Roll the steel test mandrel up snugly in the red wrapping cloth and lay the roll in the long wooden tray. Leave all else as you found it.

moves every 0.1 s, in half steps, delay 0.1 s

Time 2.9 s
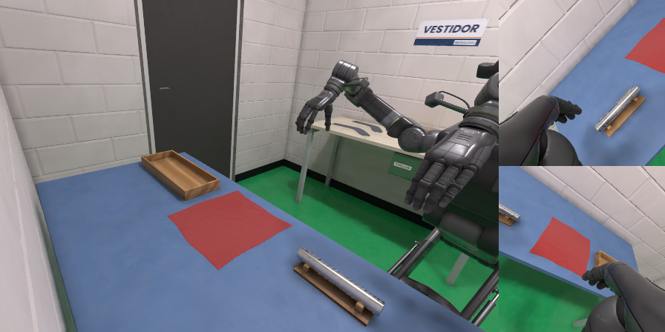C524 R563554460500600500414500449096t515488623i521606624m504606625r487607622l472604602e626528535 L592555353500600500586500551096t515512623i521394624m504394625r487393622l472396602e675521317

B509469506
B512464507
B513458508
B515453509
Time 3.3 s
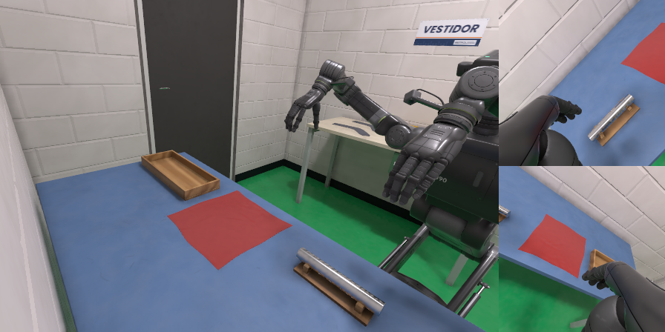C524 R553554466500600500415500448096t515488623i521606624m504606625r487607622l472604602e615528542 L583556359500600500585500552096t515512623i521394624m504394625r487393622l472396602e667521325

B517448510
B518445511
B519440512
B520437513
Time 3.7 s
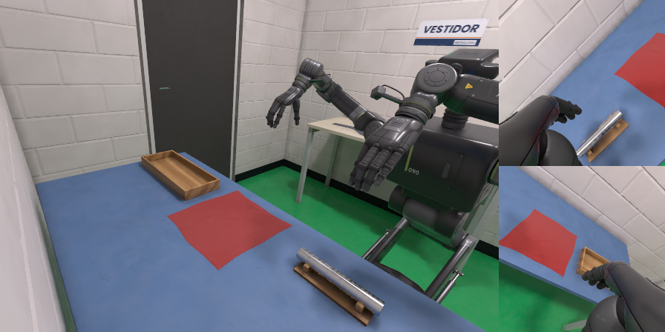C524 R535554476500600500416500445096t515488623i521606624m504606625r487607622l472604602e595528554 L569556370500600500584500555096t515512623i521394624m504394625r487393622l472396602e654521338

B521435513
B522432513
B522432513
B523430514
